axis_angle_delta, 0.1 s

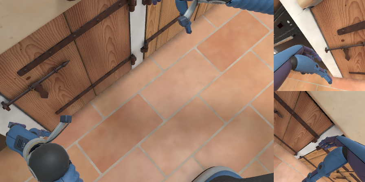R 708 -226 692, 0 0 -100, 100 0 0, 116, tips 15 -27 139, 23 111 142, 6 111 142, -11 111 137. L 724 288 580, 29 -17 -94, -82 -55 -16, 41, tips 15 -1 143, 15 -78 142, 6 -34 80, -8 -32 71. Camera 393 182 1427, 26 -22 -94, -65 -76 0

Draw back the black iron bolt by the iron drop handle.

right position: 0.0 -1.9 0.1; rotation: -0.48 -0.87 -0.11 0.1
left position: 1.1 -1.7 -3.1; rotation: -0.34 -0.40 0.85 9.4; gripper: 3.6; thumb: 0.0 -0.4 0.1; index: 0.0 0.2 0.0; middle: 0.1 0.0 0.0; ring: 0.0 0.0 0.0
